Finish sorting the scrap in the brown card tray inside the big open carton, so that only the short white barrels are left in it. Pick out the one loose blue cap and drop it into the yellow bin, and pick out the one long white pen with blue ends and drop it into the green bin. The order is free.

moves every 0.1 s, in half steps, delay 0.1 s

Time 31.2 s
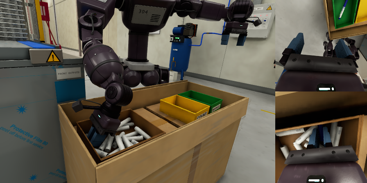C518 R465580357456587481441488580015e448489426 L627495469500600500403500478094e663445548

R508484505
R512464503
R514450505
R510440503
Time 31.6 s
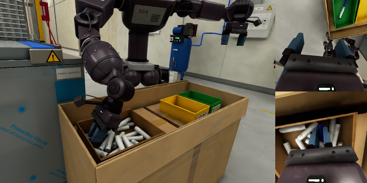C518 R467574358456587480441488580015e444486425 L627495469500600500403500478094e663445548

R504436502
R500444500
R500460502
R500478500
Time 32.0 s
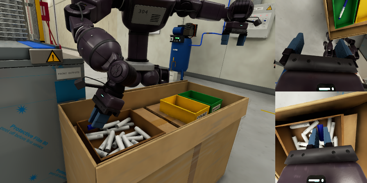C518 R468562358456588480441488580016e436479422 L627495469500600500403500478094e663445548

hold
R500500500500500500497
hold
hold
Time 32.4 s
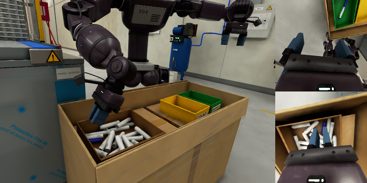C518 R468560358456588481441488580012e435478422 L627495469500600500403500478094e663445548

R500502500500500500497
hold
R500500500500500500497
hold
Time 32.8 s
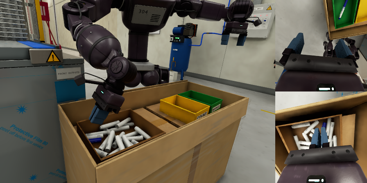C518 R468560358456588481441488580000e435478422 L627495469500600500403500478094e663445548

R500502500
R498508502500506498500
R496516504498512496500
R493524507499518492500
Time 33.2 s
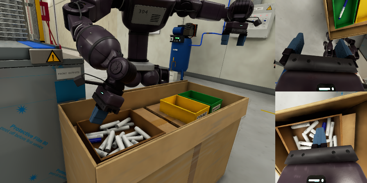C518 R467561358456588482443489582000e435478422 L627495469500600500403500478094e663445548

R491532509499524490500
R487538509497528488500
R489540509497530488500
R491534509499526490500
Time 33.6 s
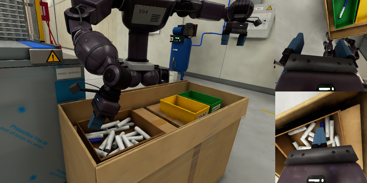C518 R465569360460591488459494591000e436482424 L627495469500600500403500478094e663445548

R494526505499520492500
R494524503
R496522502498504498500
R496524500
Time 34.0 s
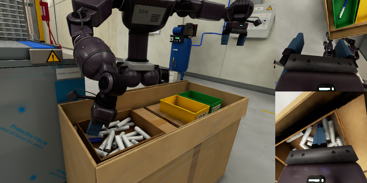C518 R464574361463593492470497595000e437485425 L627495469500600500403500478094e663445548

R494522498500500500500
R498514500
hold
R498508502
